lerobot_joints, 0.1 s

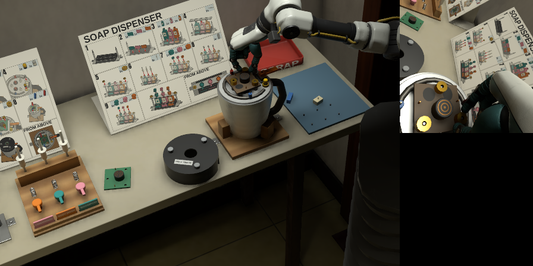R joints 2 43 115 36 -75 16, 453 -383 1005, 0 0 -100, 100 3 0, 8, tips 16 31 124, 16 63 125, 6 44 67, -10 41 59, -21 39 53. Torso joints 452. Base. Camera 206 1011 2150, 19 -69 -70, -98 -20 -7
{"j1.pos": 2.5, "j2.pos": 43.2, "j3.pos": 115.3, "j4.pos": 36.5, "j5.pos": -74.8, "j6.pos": 16.0, "grip.pos": 8, "thumb_x.pos": 16.4, "thumb_y.pos": 30.8, "thumb_z.pos": 124.1, "index_x.pos": 15.6, "index_y.pos": 62.8, "index_z.pos": 124.7, "middle_x.pos": 6.2, "middle_y.pos": 44.3, "middle_z.pos": 67.1, "ring_x.pos": -9.8, "ring_y.pos": 40.6, "ring_z.pos": 58.8, "little_x.pos": -21.4, "little_y.pos": 39.2, "little_z.pos": 53.5, "t1.pos": 451.7, "forward.pos": 0.0, "left.pos": 0.0, "turn_left.pos": 0.0}

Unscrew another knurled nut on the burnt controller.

{"j1.pos": 7.3, "j2.pos": 27.7, "j3.pos": 114.5, "j4.pos": 9.8, "j5.pos": -88.2, "j6.pos": 32.5, "grip.pos": 6, "thumb_x.pos": 15.4, "thumb_y.pos": 33.8, "thumb_z.pos": 124.1, "index_x.pos": 15.5, "index_y.pos": 64.0, "index_z.pos": 124.7, "middle_x.pos": 6.2, "middle_y.pos": 43.3, "middle_z.pos": 74.1, "ring_x.pos": -9.8, "ring_y.pos": 40.6, "ring_z.pos": 65.8, "little_x.pos": -21.4, "little_y.pos": 39.2, "little_z.pos": 59.5, "t1.pos": 451.7, "forward.pos": -0.2, "left.pos": 0.2, "turn_left.pos": 0.0}
